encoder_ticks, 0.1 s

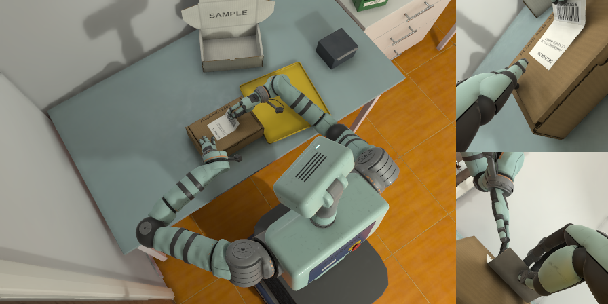R joints 42 22 -9 79 133 -82 -49, 545 -51 897, 7 78 -62, 6 62 78, 4, tips 12 34 103, 17 49 104, 2 51 104. L joints 69 53 -61 125 76 -104 108, 473 103 872, -5 0 -100, -99 13 5, 16, tips 47 -87 63, 22 -116 86, 5 -115 98. Torso joints 195. Base. Camera 23 306 2256, 29 -18 -94, -58 -82 -2
2525,2301,1943,2951,3556,1119,1487,4,12,34,103,17,49,104,2,51,104,2835,2646,1358,3469,2910,862,3281,16,47,-87,63,22,-116,86,5,-115,98,195,0,0,2048

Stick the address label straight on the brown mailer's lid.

2442,2350,1983,3114,3493,1212,1554,39,12,10,103,18,67,105,2,67,105,2866,2583,1334,3430,2929,826,3325,16,47,-87,63,23,-120,82,-1,-113,99,195,0,0,2048
